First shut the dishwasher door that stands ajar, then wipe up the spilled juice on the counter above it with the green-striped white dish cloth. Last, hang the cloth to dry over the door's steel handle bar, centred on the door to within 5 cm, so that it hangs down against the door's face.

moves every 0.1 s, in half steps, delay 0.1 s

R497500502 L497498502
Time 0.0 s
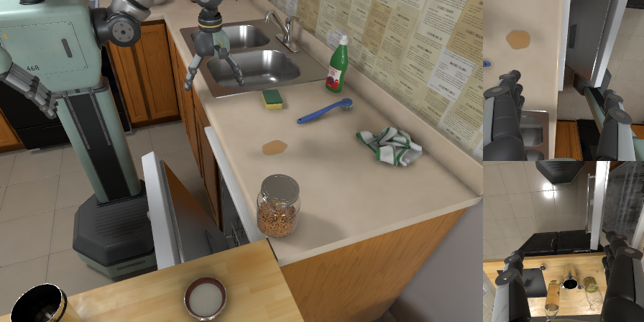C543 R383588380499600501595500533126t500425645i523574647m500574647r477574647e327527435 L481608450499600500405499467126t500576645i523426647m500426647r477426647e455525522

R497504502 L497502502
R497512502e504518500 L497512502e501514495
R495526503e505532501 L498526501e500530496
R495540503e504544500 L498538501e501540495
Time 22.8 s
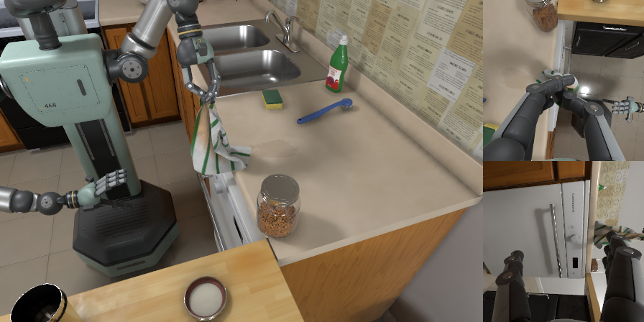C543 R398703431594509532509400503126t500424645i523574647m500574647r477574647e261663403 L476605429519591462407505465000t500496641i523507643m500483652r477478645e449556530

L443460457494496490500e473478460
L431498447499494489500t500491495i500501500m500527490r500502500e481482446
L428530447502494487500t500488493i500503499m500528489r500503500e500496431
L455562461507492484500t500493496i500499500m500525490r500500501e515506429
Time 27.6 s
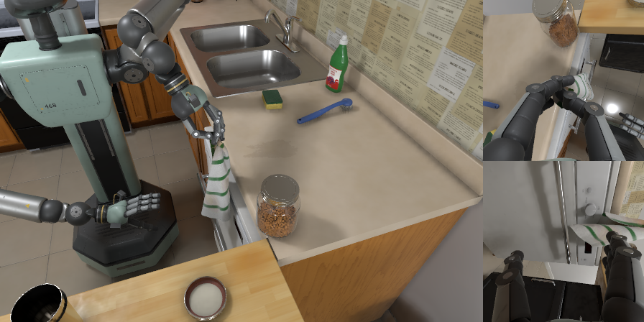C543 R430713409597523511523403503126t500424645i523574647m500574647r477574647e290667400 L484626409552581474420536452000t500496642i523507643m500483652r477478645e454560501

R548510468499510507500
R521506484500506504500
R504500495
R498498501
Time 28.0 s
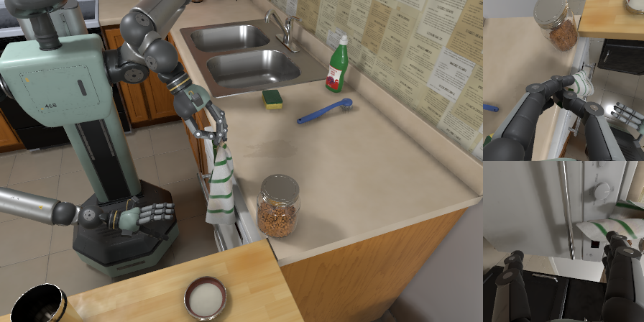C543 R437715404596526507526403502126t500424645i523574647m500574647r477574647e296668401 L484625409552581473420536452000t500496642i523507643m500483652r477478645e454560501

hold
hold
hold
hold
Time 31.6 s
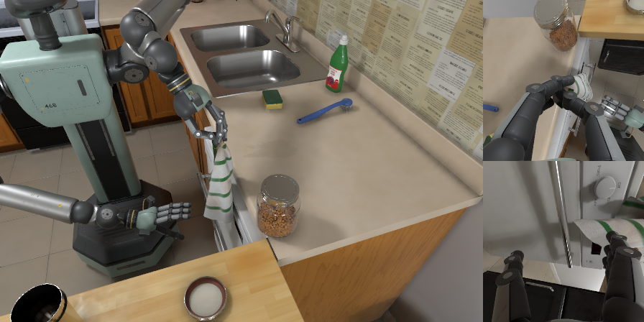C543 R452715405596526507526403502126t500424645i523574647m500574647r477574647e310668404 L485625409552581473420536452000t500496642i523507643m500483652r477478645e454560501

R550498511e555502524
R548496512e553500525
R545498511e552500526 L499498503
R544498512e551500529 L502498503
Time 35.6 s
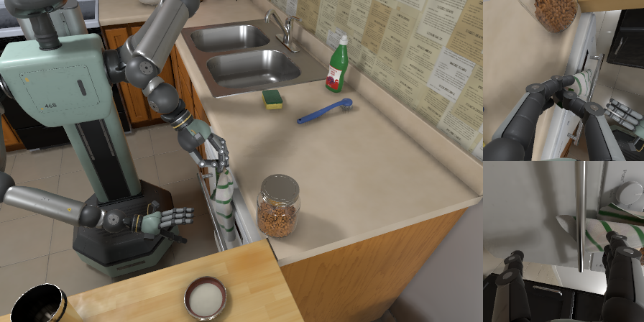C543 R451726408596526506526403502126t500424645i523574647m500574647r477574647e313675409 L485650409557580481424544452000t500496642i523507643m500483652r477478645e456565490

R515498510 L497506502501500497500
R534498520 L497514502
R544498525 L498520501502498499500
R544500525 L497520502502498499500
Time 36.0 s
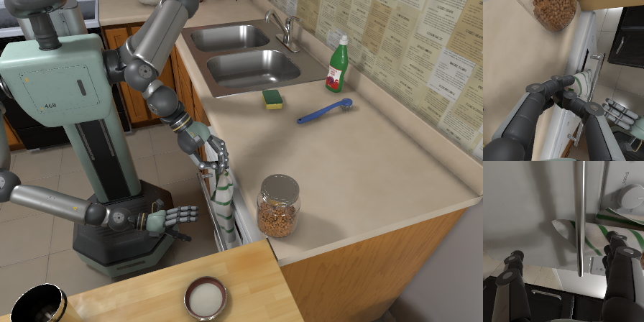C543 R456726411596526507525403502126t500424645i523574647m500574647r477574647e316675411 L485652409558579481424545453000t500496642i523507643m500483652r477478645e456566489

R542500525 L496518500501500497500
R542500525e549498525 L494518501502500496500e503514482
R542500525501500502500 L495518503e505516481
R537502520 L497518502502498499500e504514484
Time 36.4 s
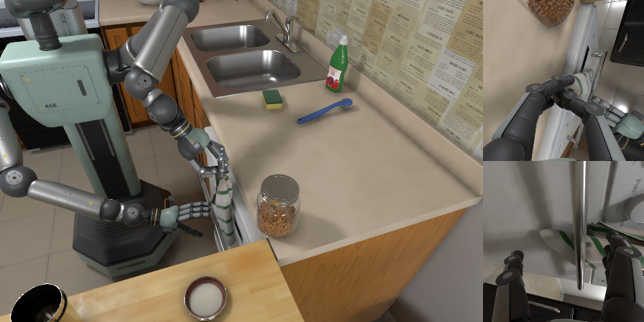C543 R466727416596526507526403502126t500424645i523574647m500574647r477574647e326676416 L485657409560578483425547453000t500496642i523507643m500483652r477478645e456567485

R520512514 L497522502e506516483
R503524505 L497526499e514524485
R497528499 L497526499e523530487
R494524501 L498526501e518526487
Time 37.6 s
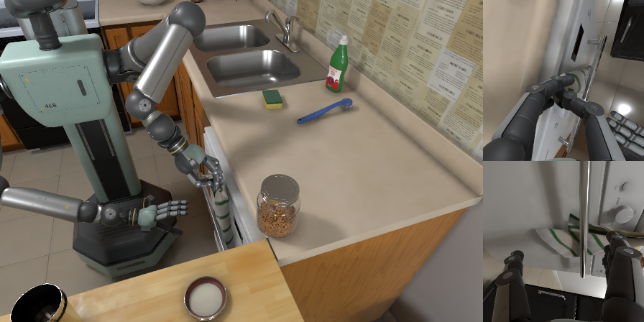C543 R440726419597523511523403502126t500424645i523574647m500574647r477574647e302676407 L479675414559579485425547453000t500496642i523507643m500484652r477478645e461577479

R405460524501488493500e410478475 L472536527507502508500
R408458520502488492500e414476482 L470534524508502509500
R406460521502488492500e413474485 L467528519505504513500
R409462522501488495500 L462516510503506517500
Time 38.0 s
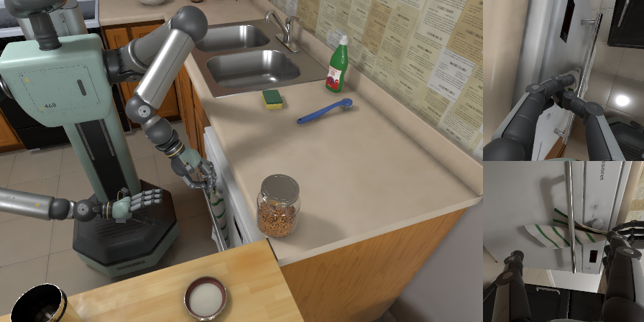C543 R422718423597519518518402503126t500424645i523574647m500574647r477574647e287672403 L473682418554583487421544457000t500496642i523507643m500484652r477478645e462578478

R409460522501488495500 L461508504499506519500
R406458521501488493500 L458506499497506520500
R407462523502488492500 L456508495499506519500
R411464521502488492500e423464510 L454510492499506519500
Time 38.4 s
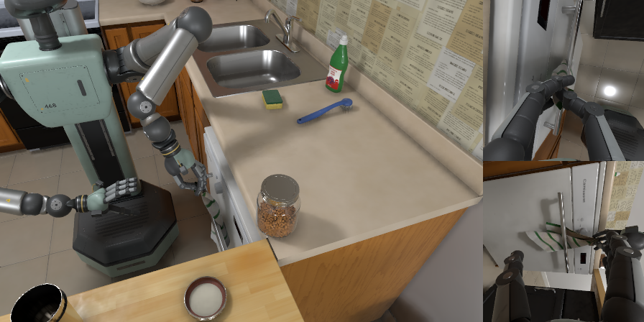C543 R402710428595514526514401504126t500424645i523574647m500574647r477574647e268666402 L465685419541590485414532460000t500496642i523507643m500484652r477478645e465580482

R425468518501490495500e438464508 L450518489498504517500
R447476512500494496500 L452526488497504515500
R470488508 L451532487497504515500e505524481
L451532487496504514500e503524477
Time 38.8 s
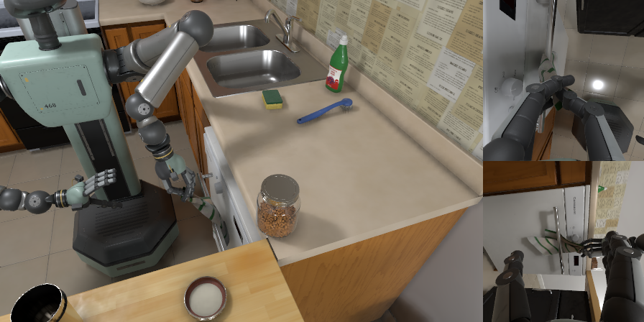C543 R387704432594511531510401503126t500424645i523574647m500574647r477574647e253659404 L454690416529594482409521463000t500496642i523507643m500483652r477478645e466582481

L456538488496504514500e503528477
L461542488496504514500e503530477
L465546490496502514500e503532477
L467548491496502514500e508536482
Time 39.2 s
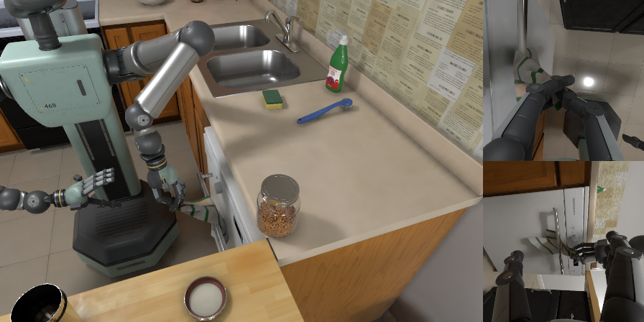C543 R387703432594510532510401503126t500424645i523574647m500574647r477574647e252659404 L445700412519596479407511465000t500496642i523507643m500483652r477478645e467588476

L474552494497504511500
L479554496497504511500
L485556497496504514500e508534491
L490558499496504514500
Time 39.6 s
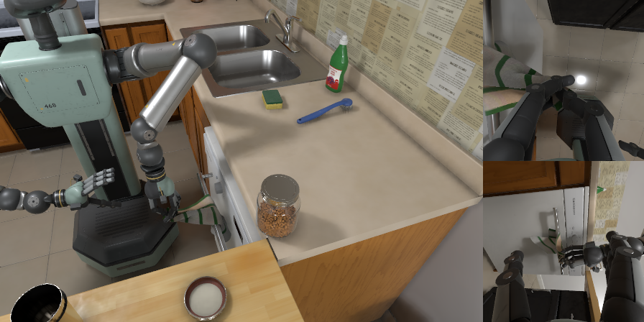C543 R387704432594510532510401503126t500424645i523574647m500574647r477574647e252659404 L439712410511597477406503467000t500496642i523507643m500483652r477478645e469595472

L491554500496502514500t500492495i500501500m500525490r500501500
L493546499497502511500t500493496i500500501r500500501
L496526500
R498498501
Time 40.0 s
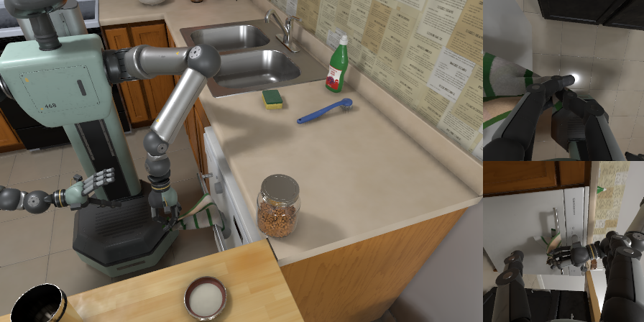C543 R387704432594510532510401503126t500424645i523574647m500574647r477574647e252659404 L438723410502597475405494469000t500496641i523507643m500484652r477478645e471603472

L498498501i500500499
Lr500500499
hold
hold
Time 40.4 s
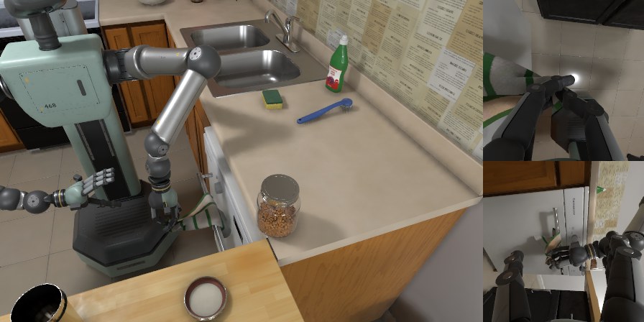C543 R387703432594510532510401503126t500424645i523574647m500574647r477574647e252659404 L438723410502597475405494469000t500496641i523507643m500484652r477478645e471604472

hold
hold
hold
hold
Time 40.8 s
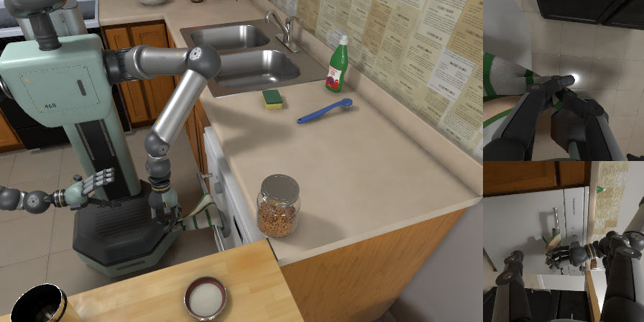C543 R387703432594510532510401503126t500424645i523574647m500574647r477574647e252659404 L438723410502597475405494469000t500496641i523507643m500484652r477478645e471604472

hold
L506476490500498496500
L513456479501498490500
L517446474502498487500t500492495r500501500
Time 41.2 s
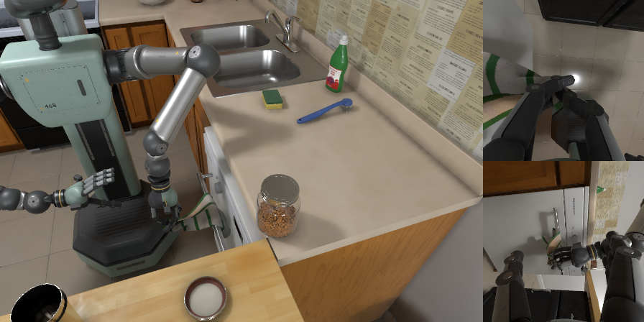C543 R387703432594510532510401503126t500424645i523574647m500574647r477574647e252659404 L439720408504597475405496469000t500496641i523507643m500484652r477478645e471602471

L519444473502496487500t500493496r500500501
L525444472501496490500e482472492
L530450472502498492500e485478495
L533452472504498491500e484480493
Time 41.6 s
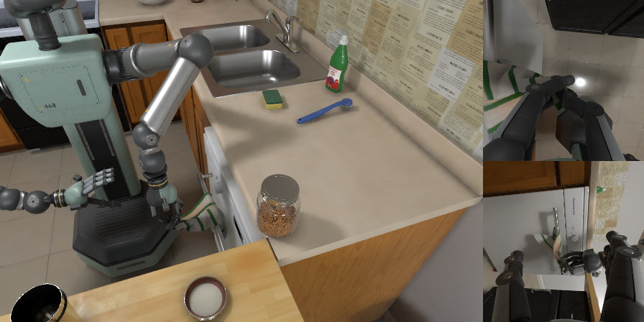C543 R387703432594510532510401503126t500424645i523574647m500574647r477574647e252659404 L445707401513596477406505466000t500496641i523507643m500484652r477478646e466593470

L533456472502498492500r500500499e487482494
L519480480496502500500
L501508490492504509500
L488528500488504516500
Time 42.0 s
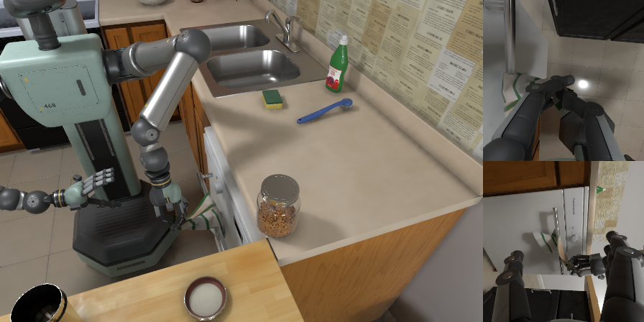C543 R387703432594510532510401503126t500424645i523574647m500574647r477574647e252658404 L449702397514596476406505467000t500496641i523507643m500484652r477478645e465591470

L480538505488506519500
L475546509490506515500
L477550513492504509500
L481554515494502506500
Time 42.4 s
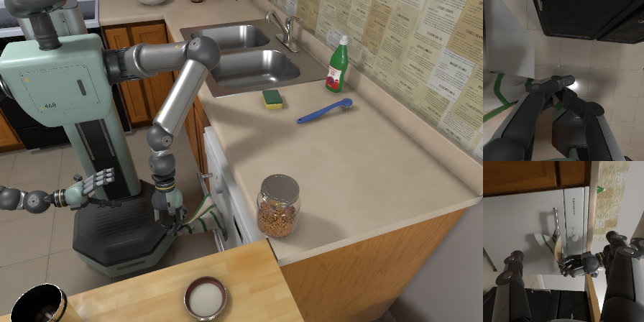C543 R387703432594510532510401503126t500424645i523574647m500574647r477574647e252658404 L444713398501595468405491471000t500496641i523507643m500484652r477478645e472600474

L487554514495500503500
L494554513495500503500
L499552510496502505500e496518484
L500548509496502505500e481498471
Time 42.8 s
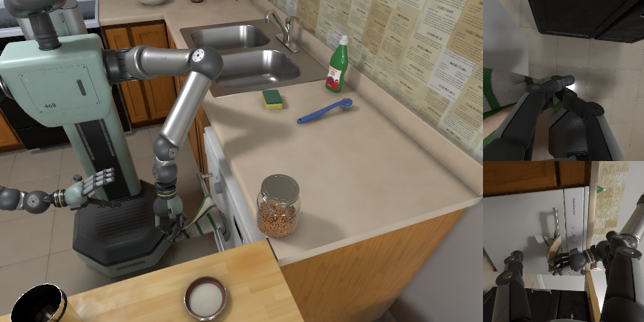C543 R387703432594510532510401503126t500424645i523574647m500574647r477574647e252658404 L443724400499594465405489471000t500496641i523507643m500484652r477478645e473605473

L501540506e476492465
L502522503e485498478
Le496502493
L499500503
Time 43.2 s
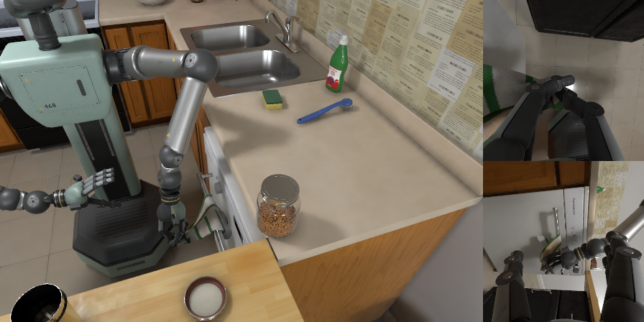C543 R387703432594510532510401503126t500424645i523574647m500574647r477574647e252658404 L443732401498593464405487473000t500496641i523507643m500484652r477478645e469605468

hold
hold
hold
hold
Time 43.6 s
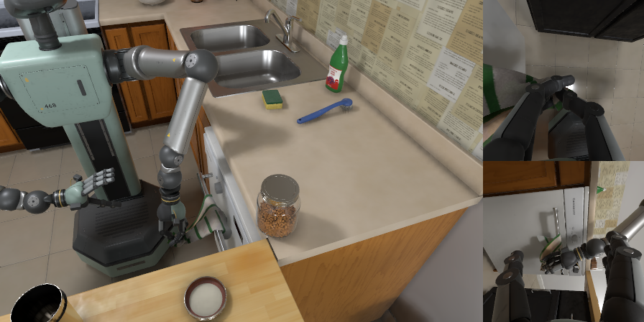C543 R387703432594510532510401503126t500424645i523574647m500574647r477574647e252659404 L443732401498593464405487473000t500496641i523507643m500484652r477478645e469605468

hold
L500468504501498495500
L502436508504496491500e501468518
L504418507505496488500t500492495r500501500e497458520
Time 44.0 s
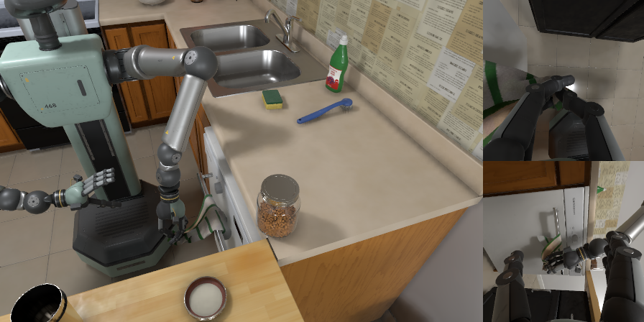C543 R387703432594510532510401503126t500424645i523574647m500574647r477574647e252659404 L443727401500593464405490472000t500496641i523507643m500484652r477478645e469603468

L510414510507496484500e487448514
L520416511509494483500t500489494i500502499m500527489r500502500e491458517
L531420514509494483500t500487492i500503498m500528488r500504499e493462520
L541426520508494482500t500484490i500505498m500530487r500505499e490460519
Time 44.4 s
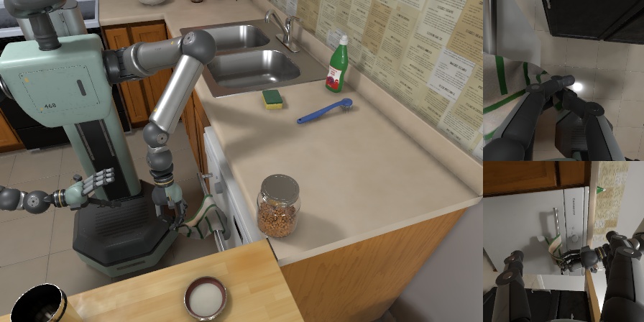C543 R387703432594510532510401503126t500424645i523574647m500574647r477574647e252659404 L447709404511595470406501467000t500496641i523508642m500484652r477479645e468593473

L549430521510494481500t500482488i500505498m500532486r500506499e498474522
L558440520508494482500t500480485i500505497m500533484r500505498e503486521
L565452521509494483500m500533485e500482521
L560462521508494486500t500482488i500501500m500532486r500501500
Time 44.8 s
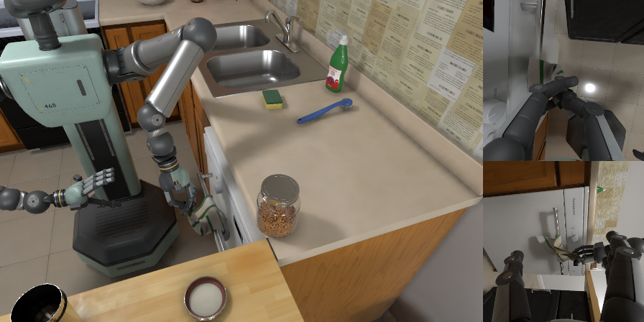C543 R387703432594510532510401503126t500424645i523574647m500574647r477574647e252659404 L459695408525594476408515463000t500495641i523513640m500483652r477485643e469587480

L547470517505496488500t500484490i500498502m500531487r500498501
L509488504501500495500t500490494i500495503m500527489r500495502
L470508492500502504500t500494497i500493504m500525491r500493502
L447518484498502508500
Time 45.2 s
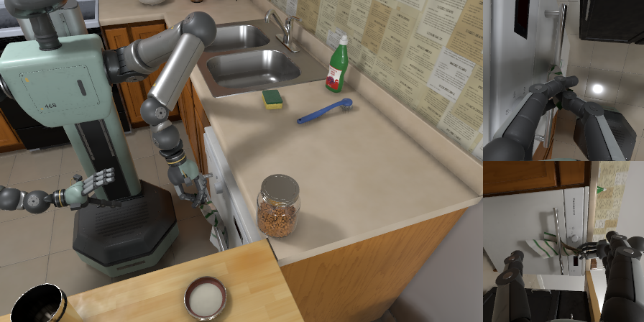C543 R387703432594510532510401503126t500424645i523574647m500574647r477574647e252659404 L463692410529593479409520463000t500495641i523510642m500483652r477482644e468584481

L442522483496502509500i500497502
L445530485495504512500i500499500
L451538487494504513500e510534481
L456546488494504513500e513538483
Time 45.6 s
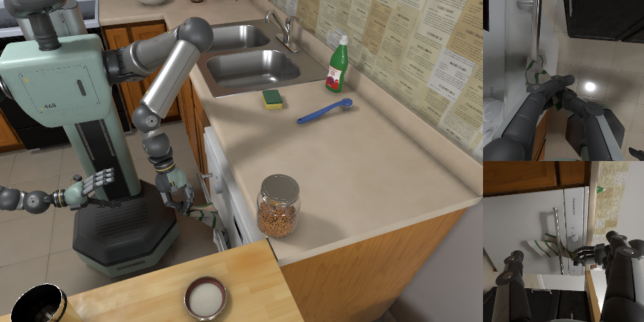C543 R387703432594510532510401503126t500424645i523574647m500574647r477574647e252659404 L453697406522595476408513464000t500496642i523507643m500483652r477478645e466586477

L460550491494504513500e508534482
L467554491492504514500e511538487
L474558494492504514500e517544493
L482560497494506513500t500492496i500501500m500525490e515542494
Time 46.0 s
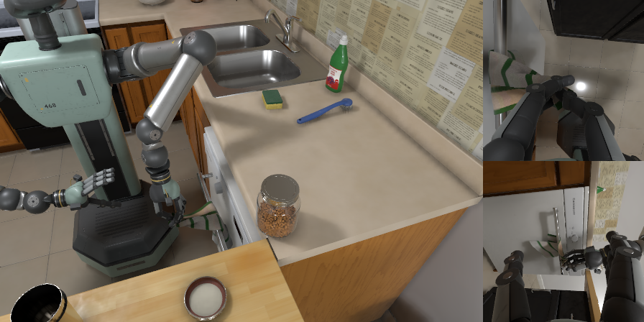C543 R387703432594510532510401503126t500424645i523574647m500574647r477574647e252658404 L445709404513595471406502466000t500496642i523507643m500483652r477478645e469594473

L485562497494506513500t500493496i500500501e512540493
L493558499493504511500t500492496i500501500r500501500e512540498
L499556503493504511500t500489494i500502499m500527489r500502500e516542504
L502552503493504511500t500493496i500500499m500525490r500499500e504524495
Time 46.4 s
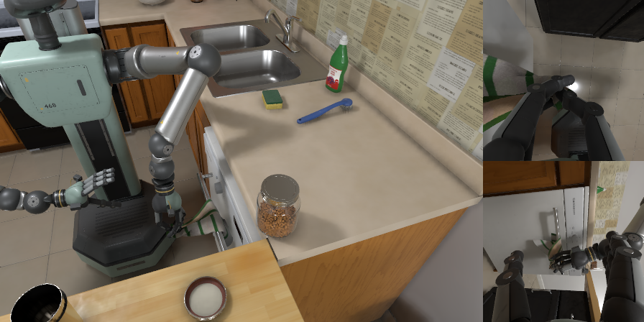C543 R387704432594510532510401503126t500424645i523574647m500574647r477574647e252658404 L443723403503594466405493470000t500496642i523508644m500483652r477479645e471602472

L502544503493502508500t500492496r500500499e494510485
L501524502496502505500t500493496r500499500e492502486
Li500499501
hold
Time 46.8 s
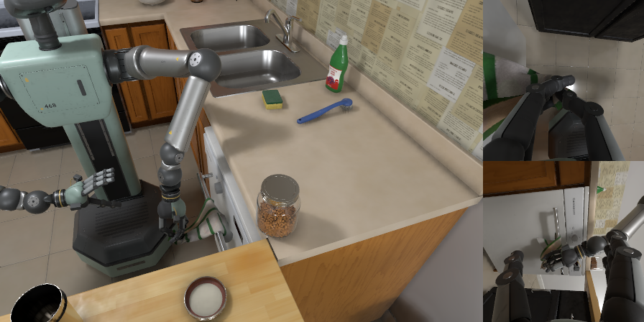C543 R387703432594510532510401503126t500424645i523574647m500574647r477574647e252658404 L443731403498593463405487473000t500496642i523508643m500483652r477479645e471606471

hold
hold
hold
hold
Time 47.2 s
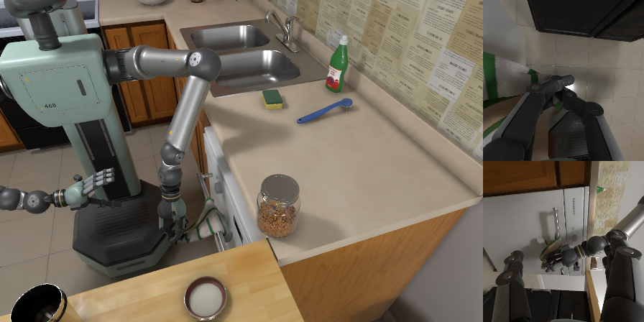C543 R387703432594510532510401503126t500424645i523574647m500574647r477574647e252658404 L443731403498593463405487473000t500496642i523507644m500483652r477478645e471605471

hold
hold
hold
hold
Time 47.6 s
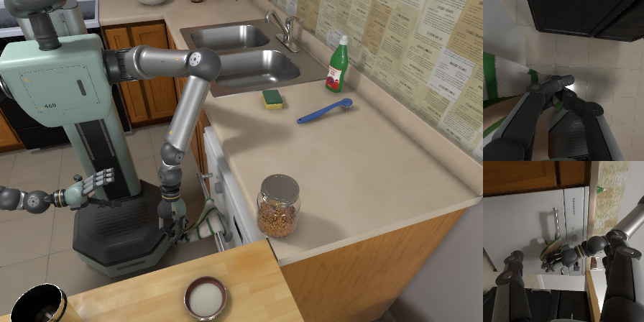C543 R387703432594510532510401503126t500424645i523574647m500574647r477574647e252658404 L443731403498593463405487473000t500496642i523507644m500483652r477478645e471605471

L509500504
L518500508
L524500509
L523500508t500494497i500499500m500524491
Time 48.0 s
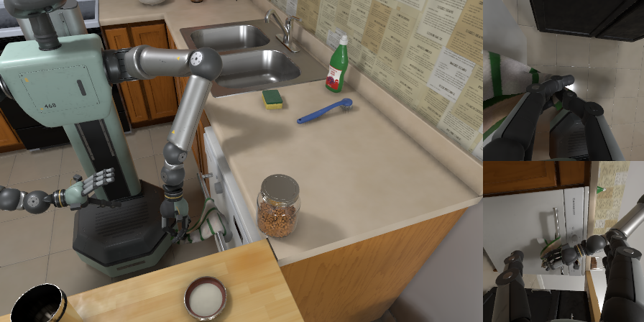C543 R387703432594510532510401503126t500424645i523574647m500574647r477574647e252658404 L446731404498593463405487473000t500496642i523507644m500483652r477478645e472605472

L517500506t500505501i500489503m500513494r500496501
L515500505t500526504i500472504m500491497r500489501
L509500504t500537504i500461503m500476496r500485501
Lt500542502i500469501m500477496r500487501
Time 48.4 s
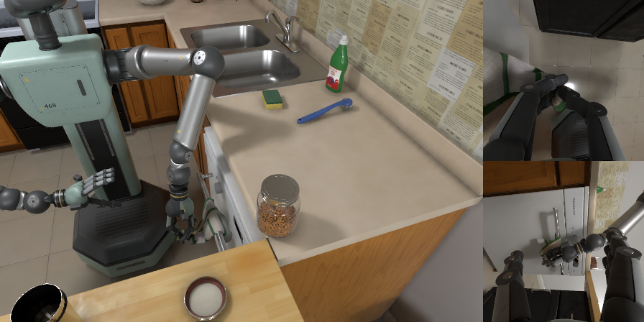C543 R387703432594510532510401503126t500424645i523574647m500574647r477574647e252658404 L450732405498593463405487473005t500506644i523492647m500483650r477472646e474606475

Lt500528500i500481500
Li500488499
Lm500498499
hold
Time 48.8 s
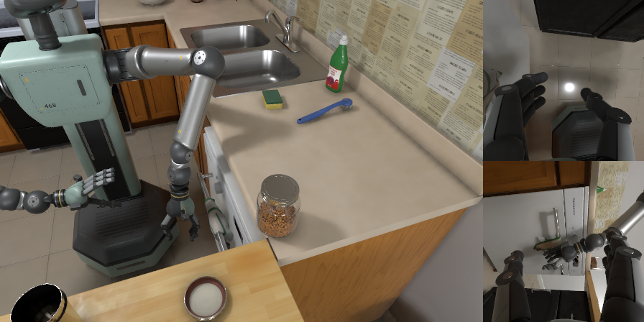C543 R387703432594510532510401503126t500424645i523574647m500574647r477574647e252658404 L450732405498593463405487473059t500538645i523466647m500462647r477462647e474606475

Lt500501500
L496494500i500499500
L482482497
L466466492
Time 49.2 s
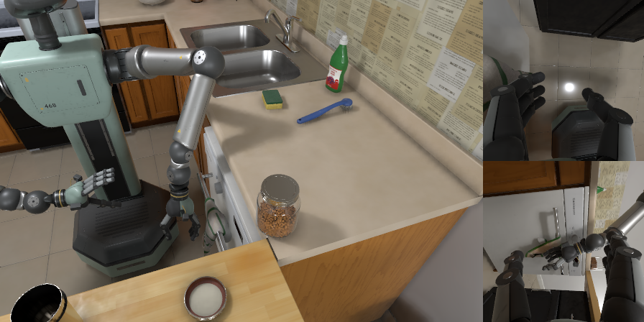C543 R387703432594510532510401503126t500424645i523574647m500574647r477574647e252658404 L449731405498593463405487473060t500540645i523463646m500462647r477462647e474606475

L460450491501500497500
L462440494t500502500i500498500m500498500r500498500
L468422500502498496500t500505500i500494500m500495500r500495500
L475408505506498494500t500508500i500491500m500491500r500491500e482444513
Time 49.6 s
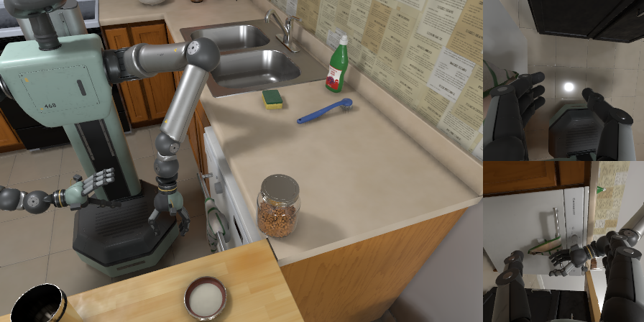C543 R387703432594510532510401503126t500424645i523574647m500574647r477574647e252658404 L441720403499593463405488472061t500540645i523462647m500461647r477461647e471599473

L480398505506498494500t500511500i500489500m500489500r500489500e493456525
L482398505506498494500t500512500i500488500m500488500r500488500e492456526
L483400507506498494500t500513500i500488500m500488500r500488500e488458523
L482400508505498493500e489464520
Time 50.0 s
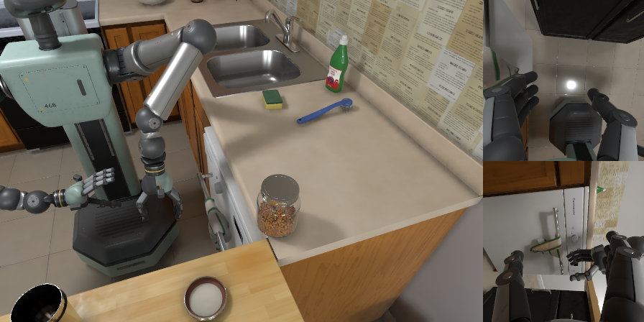C543 R387703432594510532510401503126t500424645i523574647m500574647r477574647e252658404 L437698404503594467405493470084t500551645i523449647m500449647r477449647e468588478

L485418506504498495500e487468514
L489440504502500496500e484470509
L495468503503500498500
L499490503502500499500
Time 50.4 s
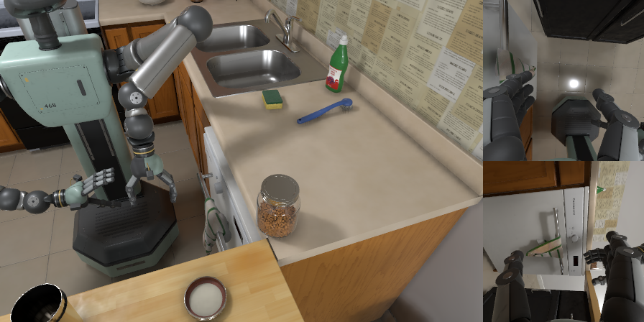C543 R387703432594510532510401503126t500424645i523574647m500574647r477574647e252659404 L434682405507595469405497469097t500558645i523443647m500443647r477443647e466580483

hold
hold
hold
hold
